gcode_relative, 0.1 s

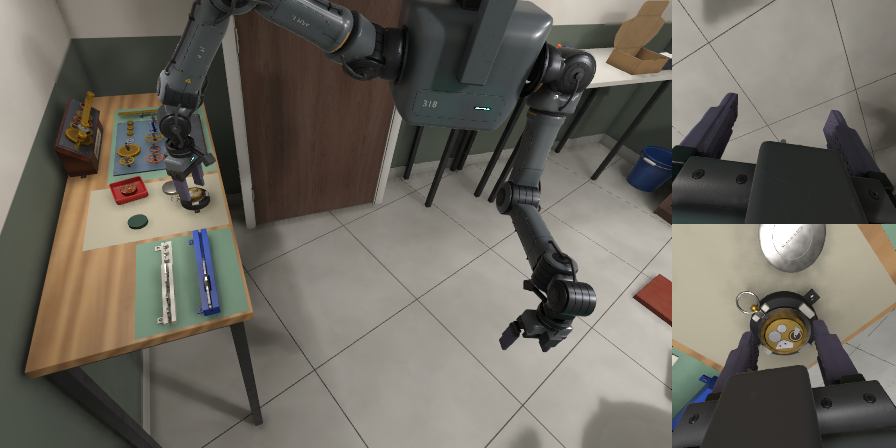R 161 -688 897, 0 1 -100, -97 26 0, 61. L 510 207 770, 0 0 -100, 0 -100 0, 94. Camera 926 -332 1566, -70 5 -71, -1 100 9

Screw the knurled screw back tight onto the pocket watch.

T1 G91 G1 X-7.0 Y-11.7 Z1.2 A0.0 B0.0 C0.0 S71.6
